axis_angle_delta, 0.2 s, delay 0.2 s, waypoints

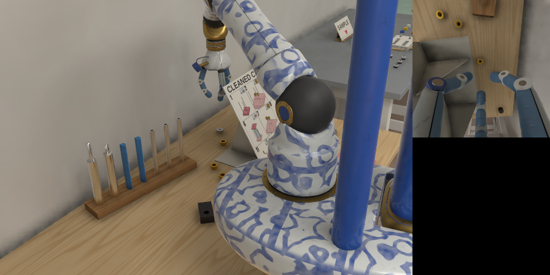R 444 -434 196, 0 1 -100, 69 -73 -1, 35, tips 0 -26 147, 22 13 147, -23 13 147. Base. Camera -122 793 785, 39 -78 -48, -90 -42 -5

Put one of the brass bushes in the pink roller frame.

position: 0.0 0.0 -10.0; rotation: -0.70 -0.47 0.54 0.4; thumb: 0.0 0.0 0.0; index: 0.1 0.0 0.0; middle: 0.0 0.1 0.0
base: 0.0 0.0 0.0
